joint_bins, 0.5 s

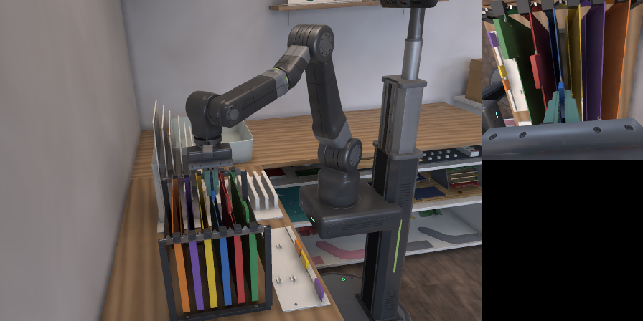R joints -37 33 67 0 80 127, 533 273 290, 0 0 -100, 100 -1 0, 7. Torso joints 425. Base. Camera 592 1194 766, -14 -91 -40, -98 17 -5

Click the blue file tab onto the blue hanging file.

128 129 131 128 125 126 0 128 128 128 128
